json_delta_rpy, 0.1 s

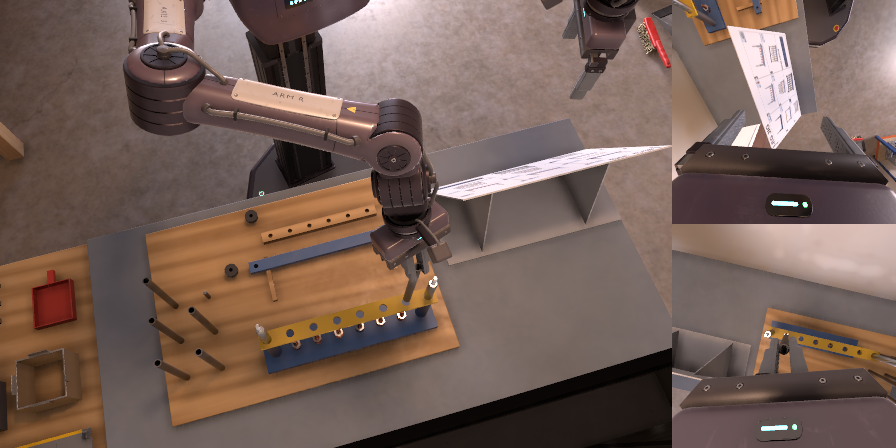R 624 -67 352, 34 3 -94, 11 -99 1, 13. L 465 301 474, 0 0 -100, -86 50 0, 110. Base. Camera 831 -284 1216, -36 15 -92, 45 89 -3

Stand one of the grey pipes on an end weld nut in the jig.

{"right": {"position": {"x": -0.1, "y": -0.2, "z": -1.2}, "grip": 0.00}, "left": {"position": {"x": -0.1, "y": -0.6, "z": 0.2}}}
